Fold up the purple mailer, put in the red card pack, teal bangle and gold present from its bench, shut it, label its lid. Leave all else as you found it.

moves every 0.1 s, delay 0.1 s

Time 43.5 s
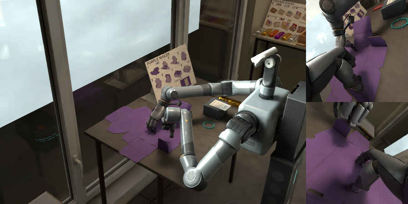C532 R507816679499600500434499425073t516500623i528590625m506589624r483592621e608764708 L523800646500600500525500403011t517485608i525458564m506456575r487460567e547789543

L506502494500465500500
L506503494500465500500
L505503494499465500500
L506504493499463499500
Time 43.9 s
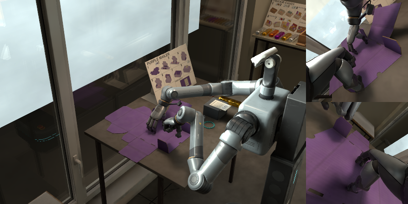C532 R507816679499600500434499425073t516500623i528590625m506589624r483592621e608764708 L526800642499600501572501430011t517485608i525458564m506456575r487460567e552795546

L506506493499462499500
L505510495499468500500
L502514497499477500500e515513517
L500525498499487500500e523514505
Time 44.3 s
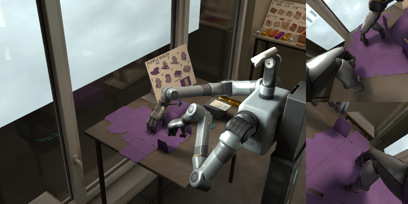C532 R507816679499600500434499425073t516500623i528590625m506589624r483592621e608764708 L530801639499600501597501475011t517485608i525458564m506456575r487460567e555800555

L499536500499495499500
L498539501
L497534501
L497521501500500500500
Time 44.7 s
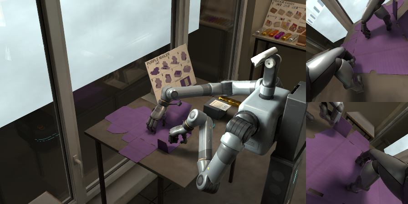C532 R507816679499600500434499425073t516500623i528590625m506589624r483592621e608764708 L531813638500600500599500487011t517485608i525458564m506456575r487460567e563804554

hold
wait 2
L497502501
hold
L496503502
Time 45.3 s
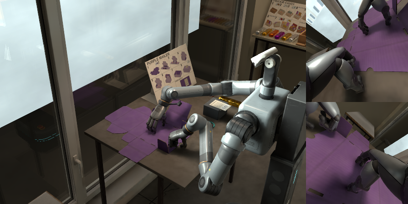C532 R507816679499600500434499425073t516500623i528590625m506589624r483592621e608764708 L530818638499600500599501487011t517485608i525458564m506456575r487460567e564804552

L495504502
L495503502
hold
hold
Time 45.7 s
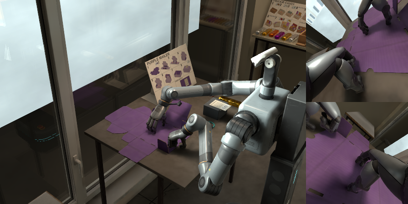C532 R507816679499600500434499425073t516500623i528590625m506589624r483592621e608764708 L530819638499600500599501487011t517485608i525458564m506456575r487460567e564804552

L498503501
L498506502
L498509503499499499500
L497508504
L495508505
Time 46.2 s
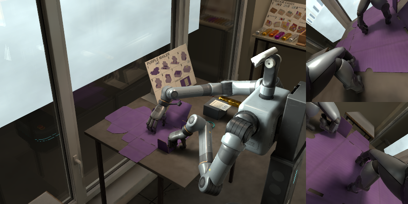C532 R507816679499600500434499425073t516500623i528590625m506589624r483592621e608764708 L530820639499600500599501488011t517485608i525458564m506456575r487460567e565804552

R501521502500500498500 L491508506
R501522502 L488508508
L484508511
L482508514
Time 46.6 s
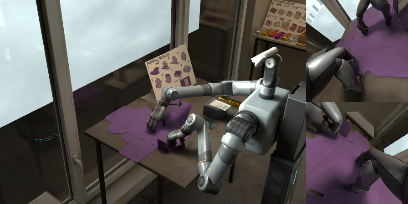C532 R507816679499600500434499425073t516500623i528590625m506589624r483592621e608764708 L528820640500600500599500488011t516485608i525458564m506456575r487460567e564804554

L485508511
L487509507
R501523501 L490509505
R501524501
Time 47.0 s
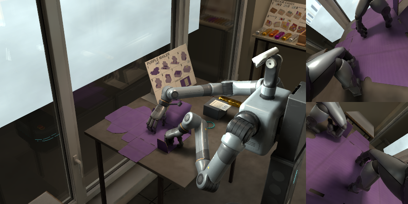C532 R507816679498600500433499425074t515500623i528591625m506590624r483592621e608765708 L525820643501600500599499487016t511490608i525458564m506456575r487460567e562804557

hold
L490509505
L490508506
L490504506e495498502
L490499506e494498503
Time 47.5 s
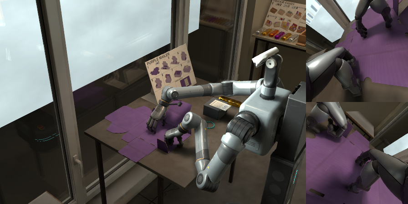C532 R507816679498600500433499425074t515500623i528591625m506589624r483592621e608765708 L525820643501600500599499487016t511490609i525458564m506456575r487460567e562804557

L490496506e494499505
L491492506
L491488507
R502523501 L490486508
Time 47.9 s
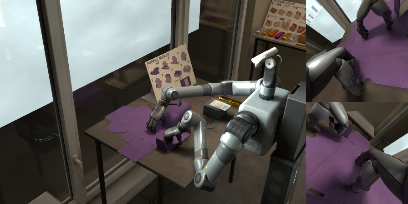C532 R506816679498600500433499426074t515500623i528591625m506589624r483592621e608765708 L524817643500600499599500487017t511490610i525458564m506456575r487460567e560804558

L488485510
L486484511
L484484513
L482486515
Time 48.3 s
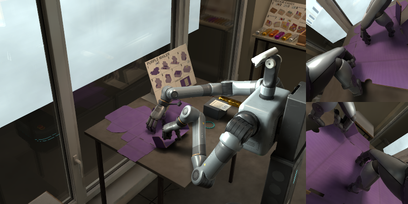C532 R506816679498600500433499426074t515500623i528591625m506589624r483592621e608765708 L522809645500600499599500487017t510490610i525458564m506456575r487460567e557803562

L479490516
L478493517
L478498517
L479503515
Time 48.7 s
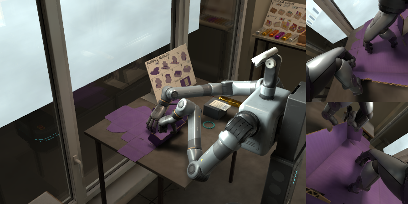C532 R506816679498600500433499426074t514500623i528591625m506590624r483592621e608765708 L516802650500600500599500487014t512487608i525458564m506456575r487460567e552801570

L485507510500499500500
R503523501
R503523501
hold
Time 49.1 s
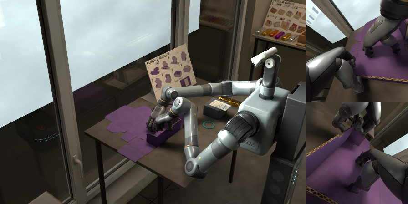C532 R506816679498600500433499425074t515500623i528591625m506589624r483592621e608765708 L512803653501600500599499488012t516485608i525458564m506456575r487460567e550799574

L497501502
R503522501 L496491502500501500500
L494480500500503500500e490492503
L485479491500513500500
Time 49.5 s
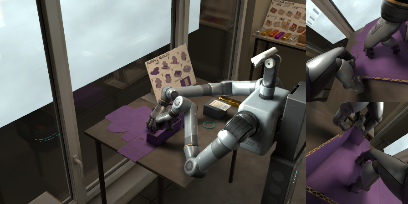C532 R506816679498600500434499425074t515500623i528591625m506589624r483592621e608765708 L512800653500600500599500486012t517485608i525458564m506456575r487460567e550799574

L475486482500524499500
L470492476500530499500
L468495475500532500500
L467498476500533500500
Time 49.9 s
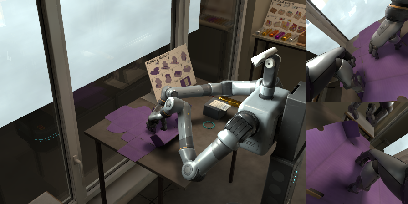C532 R506816679498600500434499425074t515500623i528591625m506589624r483592621e608764708 L502793645500600500588500453011t517485608i525458564m506456575r487460567e546795564

L465500475500533500500
L464504476500533500500
L463509477501532499500
L462514479501530499500
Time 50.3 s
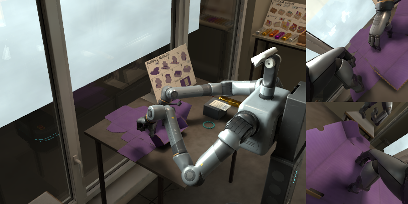C532 R506816679498600500434499425074t515500623i528591625m506589624r483592621e608764708 L488794634500600499555499416011t517485608i525458564m506456575r487460567e544790551

L460519480500530500500
L457525479500532500500
L456529478500532500500
L464532482500526500500
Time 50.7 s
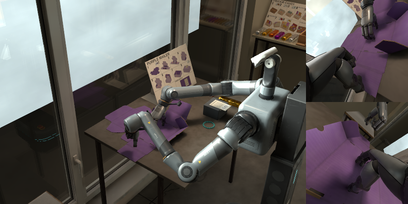C532 R506816679498600500434499425074t515500623i528591625m506589624r483592621e608764708 L472802624501600500511500401011t517485608i525458564m506456575r487460567e538783549

L475534488500518501500
L486536495500510501500
L494533499
L498521500
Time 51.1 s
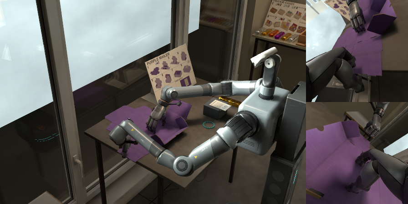C532 R506816679498600500434499425074t515500623i528591625m506589624r483592621e608764708 L463816620500600501488501401011t517485608i525458564m506456575r487460567e533779555

L498509501
hold
hold
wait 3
L498503501
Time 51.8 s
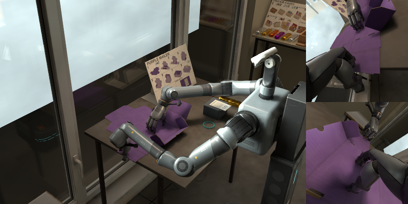C532 R506816679498600500434499425074t515500623i528591625m506589624r483592621e608764708 L464819620500600500488500401011t517485608i525458564m506456575r487460567e533780555

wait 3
L494507504499501499500
L491511507499503499500
L493511507500502500500
L497508504
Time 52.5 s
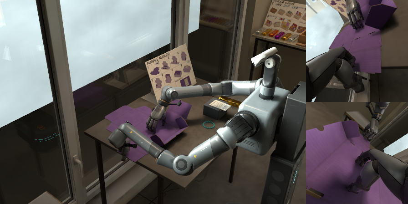C532 R506816679498600500434499425074t515500623i528591625m506589624r483592621e608764708 L462821621500600500486500401011t517485608i525458564m506456575r487460567e532779558

L500506503
L501504505
L502503507
L503503507
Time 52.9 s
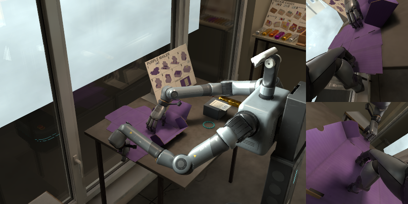C532 R506816679498600500434499425074t515500623i528591625m506589624r483592621e608764708 L463822622500600500486500401011t517485608i525458564m506456575r487460567e533780558

L503503507
L503502508
hold
L501503505
